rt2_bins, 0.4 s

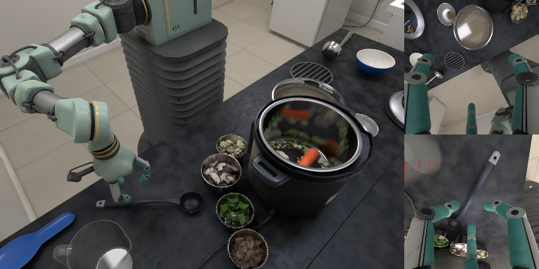R 466 -487 112, 7 8 -99, -72 69 0, 52, tips 0 -34 147, 29 17 147, -30 17 147. L 494 199 470, 0 0 -100, 0 -100 0, 142, tips 0 82 147, 71 -41 147, -71 -41 147. Camera 858 -571 708, -50 43 -75, 66 75 -2

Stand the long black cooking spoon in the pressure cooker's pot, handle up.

0 128 129 77 128 128 126 161 128 128 128 128 128 128 128 128 128 128 128 128 128 128 128 0 128 128 128 128 128 128 128 128 128
